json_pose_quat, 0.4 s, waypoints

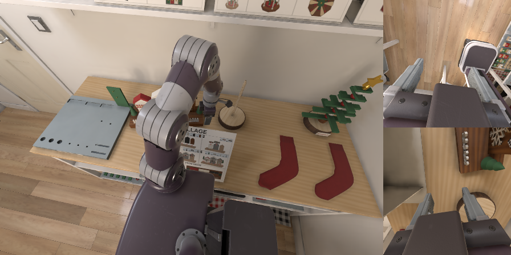R -46 -534 175, 4 -1 -100, 21 -98 2, 60. L 299 454 209, 0 0 -100, 0 -100 0, 94. Base. Head -80 59. Camera -49 -67 836, 9 -51 -86, -98 -17 0
{"right": {"position": [-0.046, -0.534, 0.175], "rotation": [0.006, 0.994, 0.106, 0.018], "gripper": 0.060}, "left": {"position": [0.299, 0.454, 0.209], "rotation": [0.000, 1.000, 0.000, 0.000], "gripper": 0.094}, "base": [0.000, 0.000, 0.000], "head": [-1.396, 1.029]}

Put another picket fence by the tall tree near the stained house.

{"right": {"position": [-0.095, -0.504, 0.206], "rotation": [0.002, 0.994, 0.106, 0.010]}, "left": {"position": [0.299, 0.453, 0.209]}}
